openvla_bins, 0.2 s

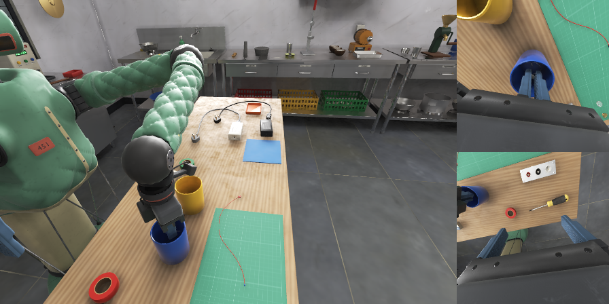R -268 147 206, 3 82 57, -16 57 -81, 110. L -137 185 508, 3 82 57, 60 44 -67, 8. Camera 515, -3 -82 -57

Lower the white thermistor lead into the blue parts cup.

128 128 128 128 128 128 255 128 128 128 128 128 128 51
